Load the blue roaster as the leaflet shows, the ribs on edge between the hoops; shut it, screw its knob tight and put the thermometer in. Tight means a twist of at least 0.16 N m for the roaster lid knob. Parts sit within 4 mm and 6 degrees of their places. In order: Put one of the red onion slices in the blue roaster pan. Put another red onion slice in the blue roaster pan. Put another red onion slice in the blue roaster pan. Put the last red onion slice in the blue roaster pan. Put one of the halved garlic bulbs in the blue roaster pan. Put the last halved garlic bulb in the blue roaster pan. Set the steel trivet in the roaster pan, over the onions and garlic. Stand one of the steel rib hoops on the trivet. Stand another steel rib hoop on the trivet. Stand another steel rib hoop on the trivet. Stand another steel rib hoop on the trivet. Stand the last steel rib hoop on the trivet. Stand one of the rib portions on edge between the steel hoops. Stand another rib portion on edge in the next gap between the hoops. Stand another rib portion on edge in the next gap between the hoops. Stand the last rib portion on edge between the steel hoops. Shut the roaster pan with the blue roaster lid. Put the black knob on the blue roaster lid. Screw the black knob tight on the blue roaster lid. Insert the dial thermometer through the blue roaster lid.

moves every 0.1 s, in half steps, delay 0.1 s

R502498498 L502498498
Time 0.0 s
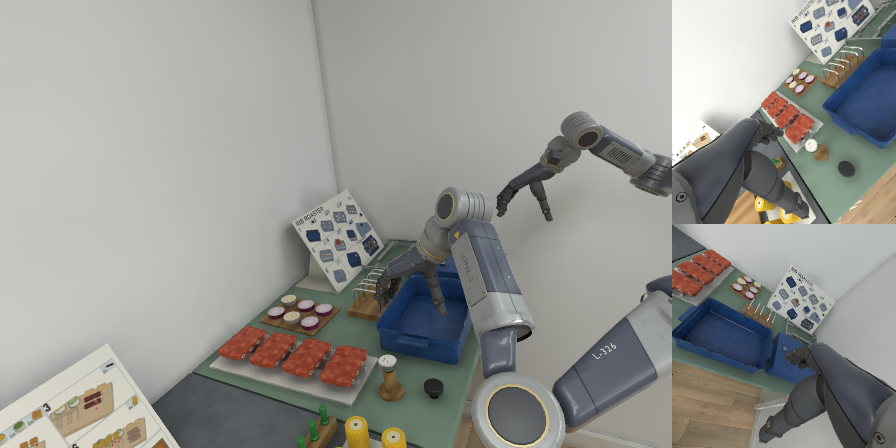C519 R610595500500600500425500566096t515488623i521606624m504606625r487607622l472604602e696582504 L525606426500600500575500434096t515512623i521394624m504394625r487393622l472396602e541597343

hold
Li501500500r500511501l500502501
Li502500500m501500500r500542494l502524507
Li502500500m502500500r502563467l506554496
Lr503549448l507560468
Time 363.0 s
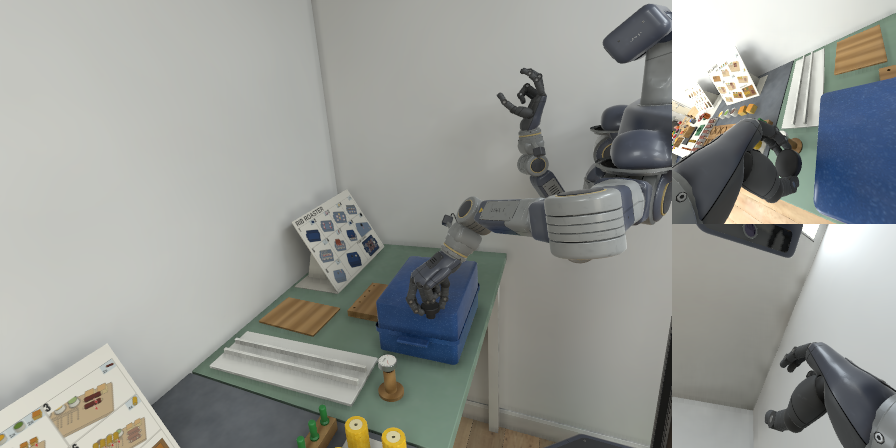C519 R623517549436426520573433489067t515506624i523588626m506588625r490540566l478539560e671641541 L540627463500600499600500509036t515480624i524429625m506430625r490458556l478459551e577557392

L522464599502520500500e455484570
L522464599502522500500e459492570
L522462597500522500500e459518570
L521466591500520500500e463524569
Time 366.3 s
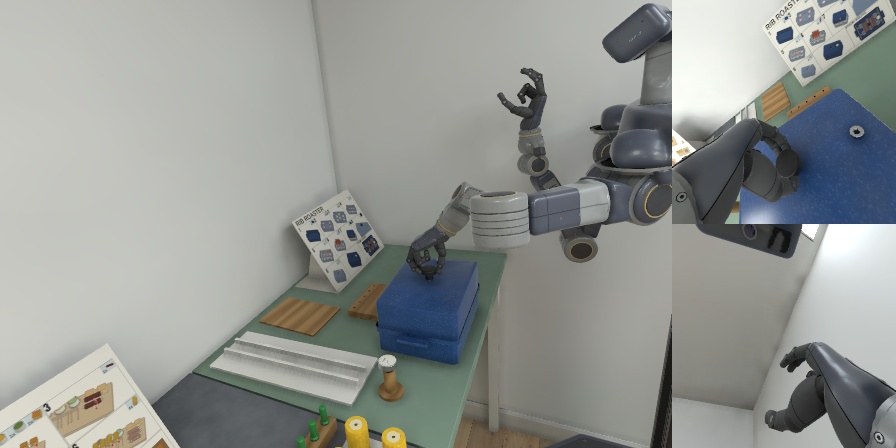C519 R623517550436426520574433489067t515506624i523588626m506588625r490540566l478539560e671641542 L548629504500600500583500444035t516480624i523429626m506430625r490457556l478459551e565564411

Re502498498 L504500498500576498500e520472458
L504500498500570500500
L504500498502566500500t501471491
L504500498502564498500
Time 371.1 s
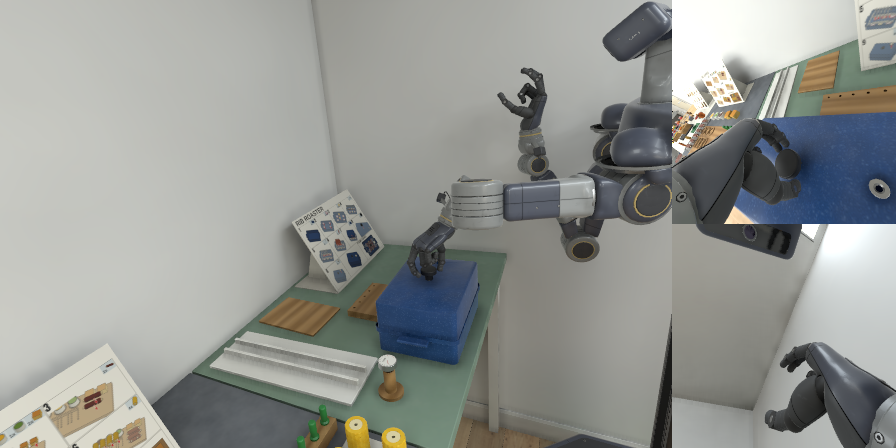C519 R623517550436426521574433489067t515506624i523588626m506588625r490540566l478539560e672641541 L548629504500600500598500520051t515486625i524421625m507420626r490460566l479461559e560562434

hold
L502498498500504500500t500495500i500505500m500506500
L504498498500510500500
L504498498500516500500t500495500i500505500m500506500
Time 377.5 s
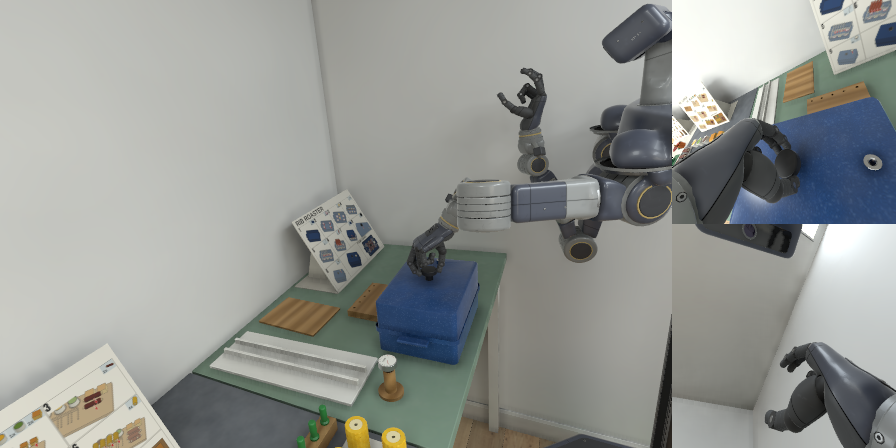C519 R623517550436426520574433489067t515506624i523588626m506588625r490540566l478539560e671641542 L548629504500600500598500479039t516481624i524428626m506427625r490459565l478461559e562560423

L504500496500596500500t501473493i498510497m500510496r500500497e528492408
Re502500500 L504500498502586500500t501471492i498513497m500512496l501500497e527478434
L502498498502574498500i498515496m500513496r500500497
L500498500500568498500t500473492m500514496r500500497l501499498
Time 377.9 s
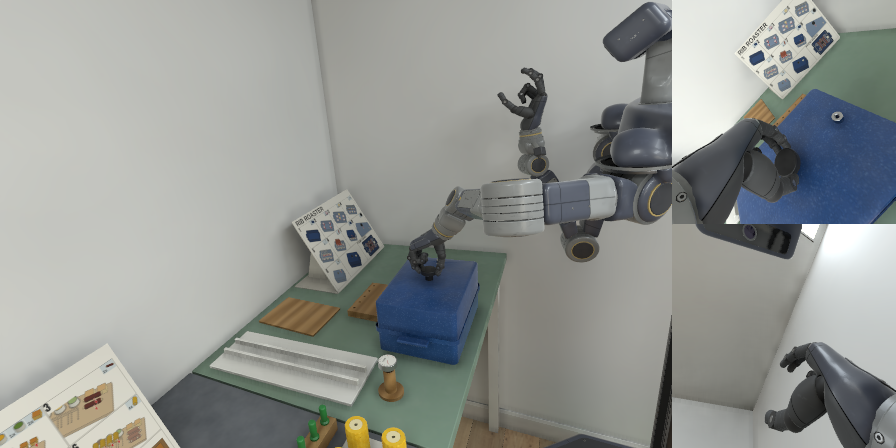C519 R623517549436426520574433489067t515506624i523588626m506588625r490540566l478539560e671641541 L548629504500600499564500423035t516477624i524427625m506427625r490459562l479461556e567556408

L500498500500564500500t500474492l500500498
L502498500502562500500t500473492r500500497l500500498e504530484
L502498500502562500500e499542492
L500498500502568500500r500499497l500499498
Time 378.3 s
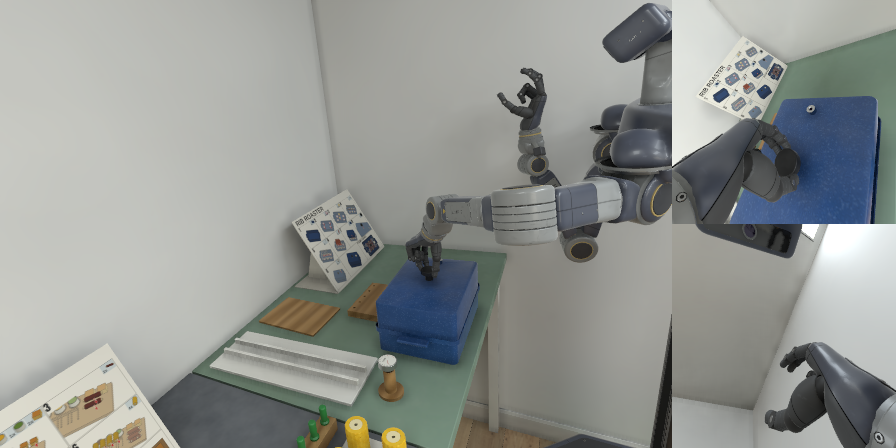C519 R623517550436426520574433489067t515506624i523588626m506588625r490540566l478539560e671641541 L548629504500600499521500402035t516478624i524428625m506427625r490460559l479460554e568561404

L500498500502574500500e488566517
L502498500500580500500
L502498500500588500500r500499499l500499499e476544558
L502498500500596498500
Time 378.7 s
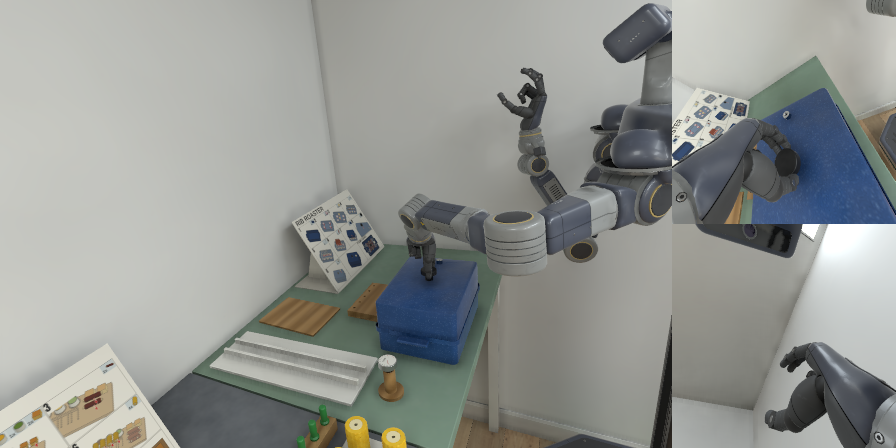C519 R623517550436426520573433489067t515506624i523588626m506588625r490540566l478539560e671641542 L548629504499600500461500408035t516478624i524428625m506427625r490459557l478459552e565573411

L502498500500598498500e473512590
L502498502500598500500r499499499l500499499
L504498502498598500500
L504498500498582500500e488490595
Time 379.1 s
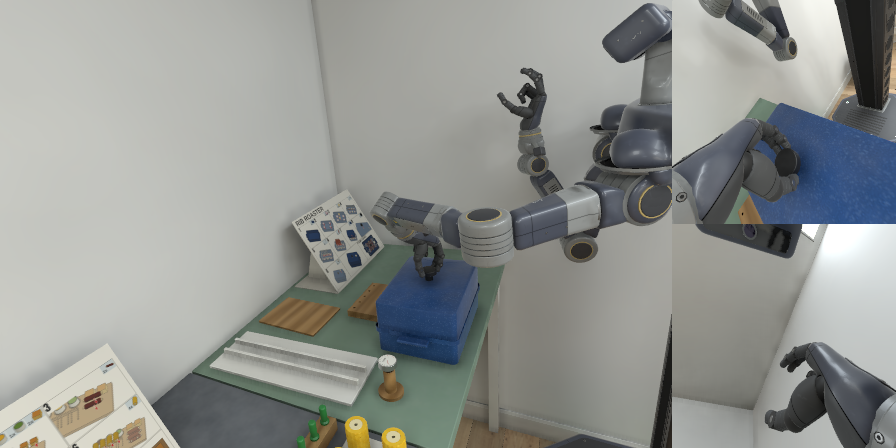C519 R623517549436426520574433489067t515506624i523588626m506588625r490540566l478539560e671641541 L548629504500600501409500459035t516478624i524428625m506427625r490457556l478458551e560575431

L504498500500544500500
hold
L504496500498502500500
hold
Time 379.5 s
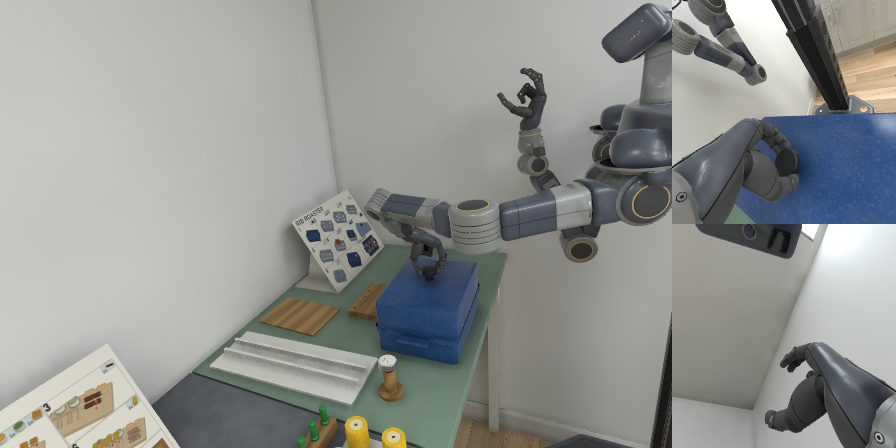C519 R623517549436426520574433489067t515506624i523588626m506588625r490540566l478539560e671641541 L548629504500600501403500478035t516478624i524428625m506427625r489457556l478458551e560574437

hold
L504498500500498500500t500483496i499509498m500508497
L504498500500496500500t500497500i500502500m500502500
L504498500500490500500t500501500i500499500m500499500
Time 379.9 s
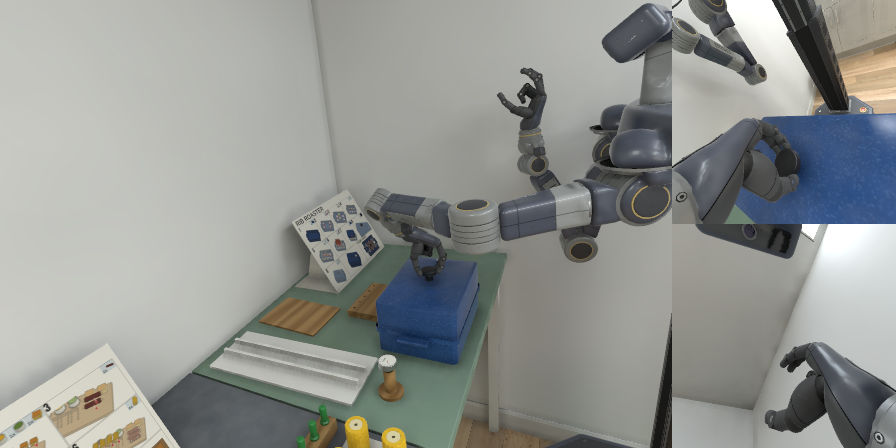C519 R623517550436426520574433489067t515506624i523588626m506588625r490540566l478539560e671641541 L548629504500600500403500476037t515479624i524428625m506427625r489457556l478458551e560574437

L504498500500478500500t500502500i500497500m500497500
L504498500500448500500t500503500i500496500m500496500e506502446
L502500498500418500500t501506500i500494500m500494500r500501501l500501501
L502498496500404500500i500496500m500497500r501503503l501502505e520506404
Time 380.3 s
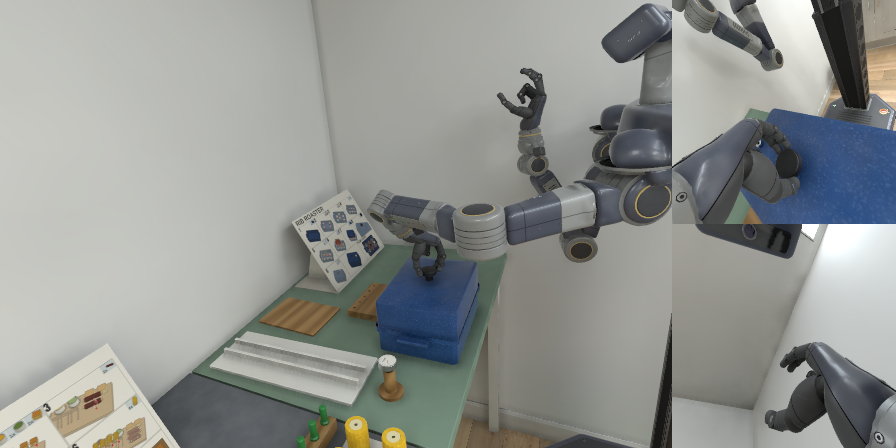C519 R623517550436426520574433489067t515506624i523588626m506588625r490540566l478539560e671641542 L548629504500600500419500442046t515484625i524423625m506422625r489458556l478458551e561575425

L502498498502400500500t500503500m500498500r500502506l500501503
L502498498502400500500l501502505e527482418
L504500500500404500500t499499500i499500500r500500503l500500503
L504498500500416500500r500500502l500500502e518440458
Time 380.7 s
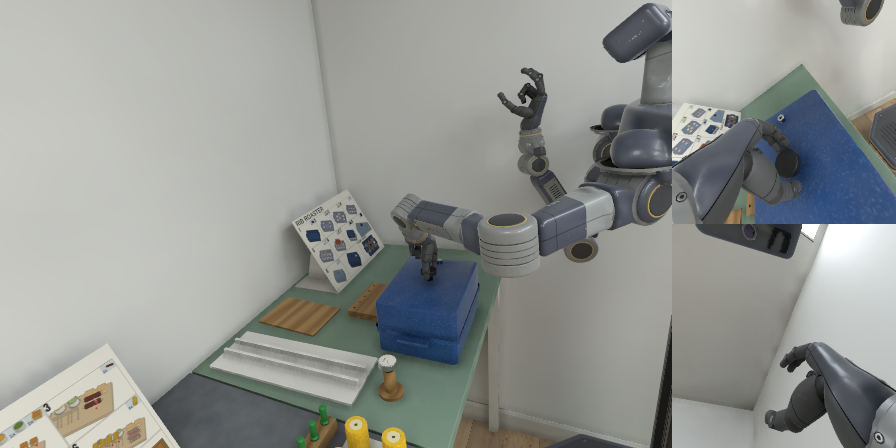C519 R623517549436426520574433489067t515506624i523588626m506588625r490540566l478539560e671641542 L548629504500600499481499402051t515486625i524421625m506421625r490460562l478460557e566571407

L502498500502428500500r500500502l500500502e512422481
L502500500502434502500r500500502
L504500498500438500500r500500502e505442507
L506498501500442500500r500500502l501500501e501480506
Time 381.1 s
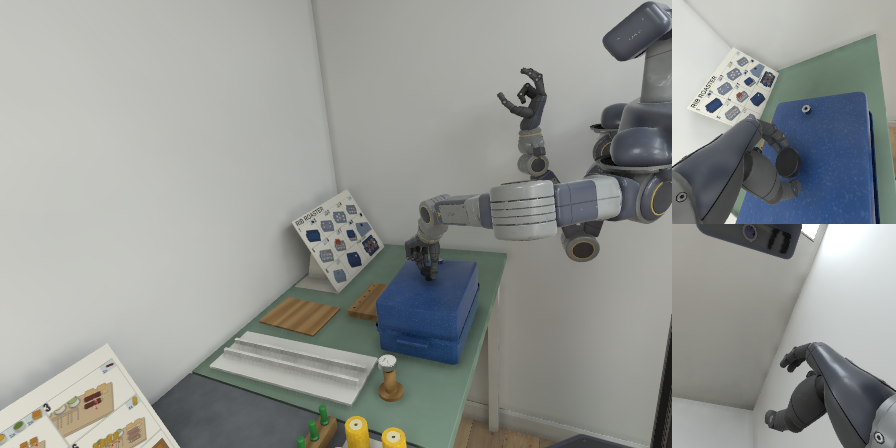C519 R623517550436426520574433489067t515506624i523588626m506588625r490540566l478539560e672641541 L548629504500600500532500405050t515486625i523421625m506421625r490460564l478460559e569555406

L504498500500444500500e496516504
L502498500500440500500l501501501e489530511
L500500500500430500500
L500498502500424502500
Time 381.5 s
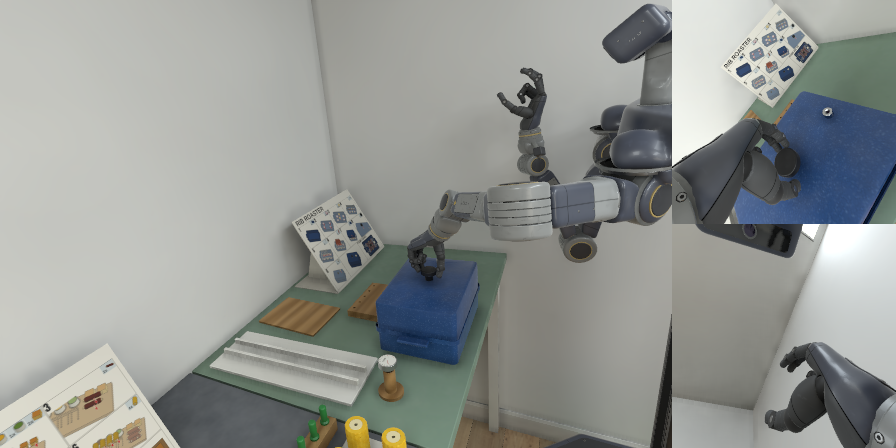C519 R623517549436426520574433489067t515506624i523588626m506588625r490540566l478539560e671641542 L548629504501600500572500430050t515486625i523421625m506421625r490460566l479461560e567559409

L502498502500416502500e473510570
L502498502500406500500
L502498500500402500500e475512604
L502500500498406500500
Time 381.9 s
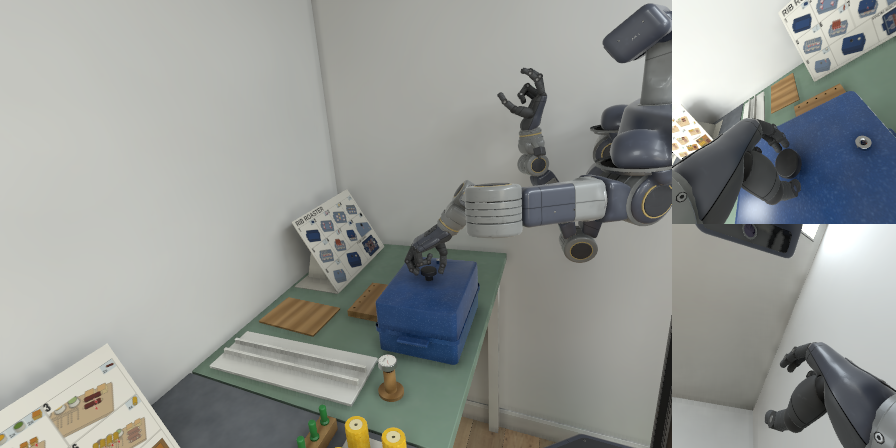C519 R623517550436426520574433489067t515506624i523588626m506588625r490540566l478539560e671641542 L548629504500600501600500492050t515486625i523421625m506421625r490460566l479461560e561561426

L504500498498438500500
hold
L502500496498496500500
hold
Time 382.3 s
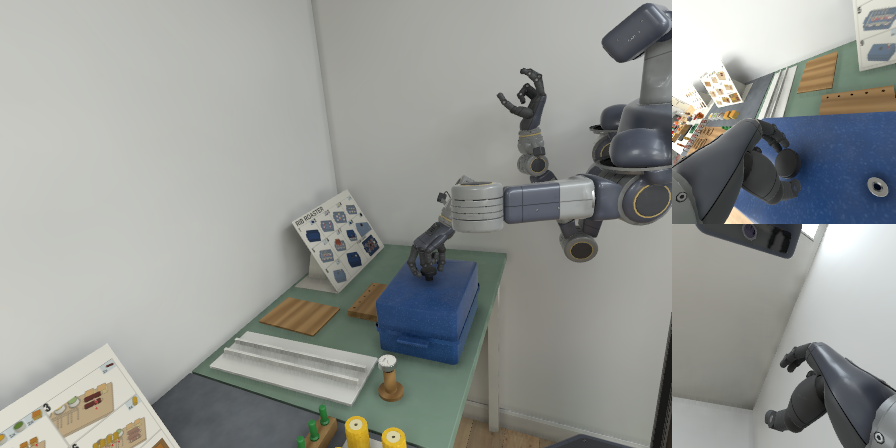C519 R623517550436426520574433489067t515506624i523588626m506588625r490540566l478539560e671641541 L548629504500600500598500520050t515486625i523421625m506421625r490460566l479461560e560563434

Lt500496500i500503500m500503500
L502498500498504500500t500495500i500505500m500505500
L502498502500508500500t500495500
L502500500500514500500t500495500i500505500m500505500e501492488
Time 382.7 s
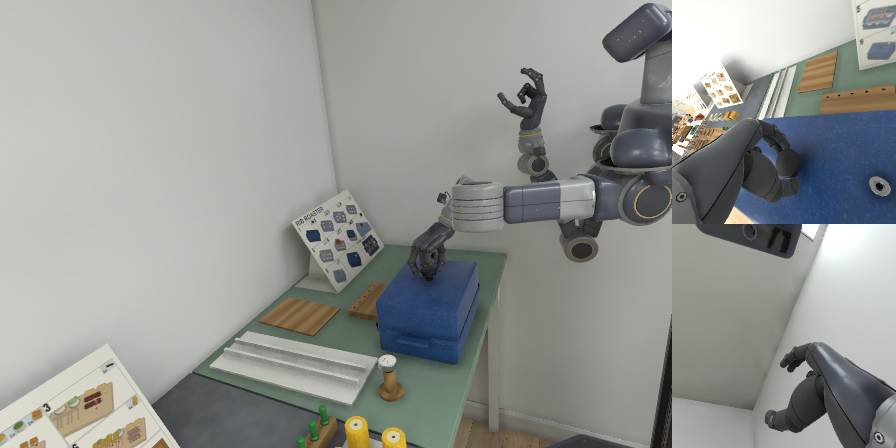C519 R623517550436426520574433489067t515506624i523588626m506588625r490540566l478539560e671641541 L548629504500600500599500517041t515481625i523425625m506425625r490460566l479461560e560563433

L504500498500524500500t500496500i500505500m500505500
L502500498500550500500t500501500m500505500
L502500498500580500500t500491498i500504499m500504499r500500499l500500499e516486421
L504500496500594500500t501479495i499508498m500507497r500500497l500500498
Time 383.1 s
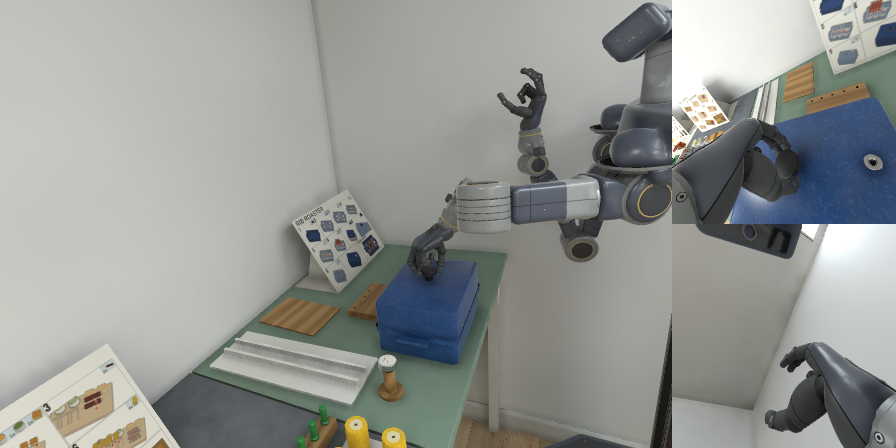C519 R623517550436426520574433489067t515506624i523588626m506588625r490540566l478539560e671641541 L548629504500600499598500479038t515481625i524428625m506428625r490460566l479461560e562560422

L504500498500596498500t502469491i499513497m500512496l501500497e529492413
Re500500500 L504500498502586498500t501472492r500500497e527478434
L502500498502574500500t501472492i498515497m500514496r500500497l501499497
L502500500500568500500i498516496r500500497
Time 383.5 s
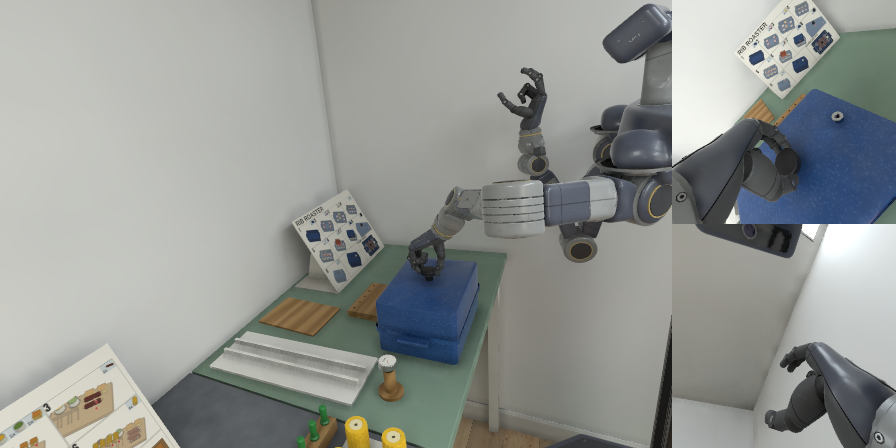C519 R623517549436426520574433489067t515506624i523588626m506588625r490540566l478539560e671641541 L548629504500600499564500423035t516478624i524428625m506428625r490460562l479461556e567557408

L502500500500564498500m500514495r500500497l500500498
L502500500502562498500r500499497l500500498e503528486
L502498500502562500500e499540494
L502498500500566500500t502472491i498514496r500499498l500499498
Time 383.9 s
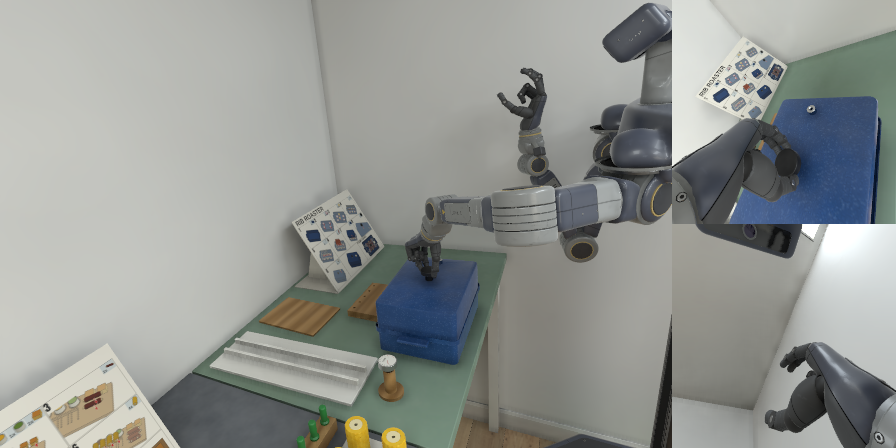C519 R623517549436426520574433489067t515506624i523588626m506588625r490540566l478539560e671641541 L548629504500600500521500402035t515478624i524428625m506428625r490460558l479460553e568561404

L502498500500574500500e488566517
L502498500500582500500
L504498500500590502500r500499499l500499499e478544554
L504498500502596502500
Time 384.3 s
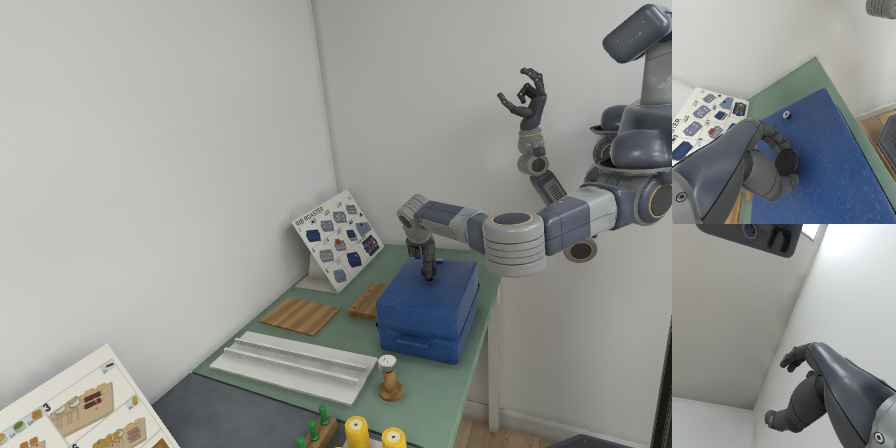C519 R623517550436426520573433489067t515506624i523588626m506588625r490540566l478539560e671641542 L548629504500600500461500408035t516478624i524428625m506428625r490459557l478459552e565574411

L504498500500598500500e473508590
L504498500500596500500r499499499
L504498500500598500500e481488607
L504498500500582500500
